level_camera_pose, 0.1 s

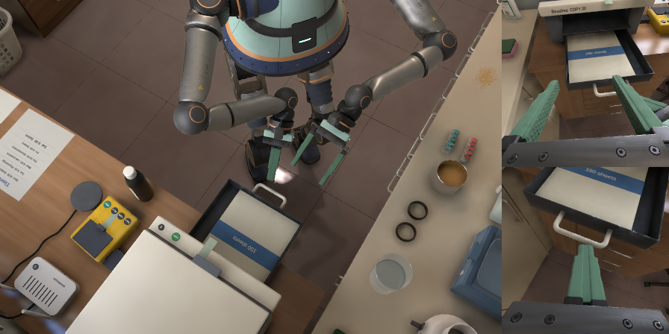R 0 1230 528, -19 67 -71, -97 0 26, 0. L 100 1118 492, -55 49 -68, -79 -4 61, 80. Camera 1281, -4 91 41, 100 5 0
R500807382481567429403500526000 L525780373445549432421496561080

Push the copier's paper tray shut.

R502812380482567428403500524000 L532772378440542432423495564080
